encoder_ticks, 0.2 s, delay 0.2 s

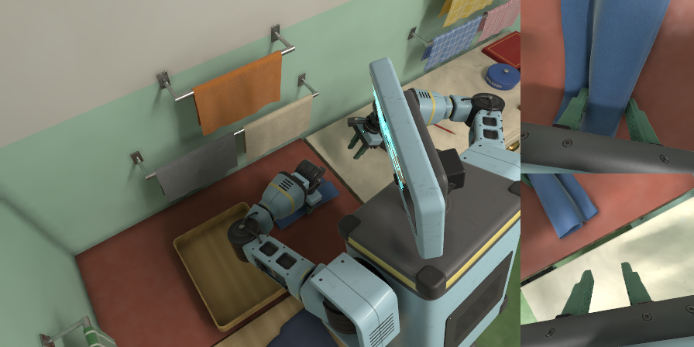R joints 88 64 -75 117 85 -70 -19, 447 -251 110, 11 33 -94, 94 -35 -1, 40. L joints 89 14 -90 95 -112 87 -12, 427 6 16, -1 0 -100, -100 6 1, 50. Torso joints 446. Base. Camera -16 511 1220, 45 -32 -83, -61 -79 -3
3049,2782,1195,3380,3015,1255,1828,40,3064,2207,1025,3125,775,3036,1908,50,446,0,0,2048

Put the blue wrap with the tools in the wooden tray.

3049,2781,1195,3380,3015,1255,1828,40,3064,2207,1025,3125,775,3036,1908,43,446,0,0,2048
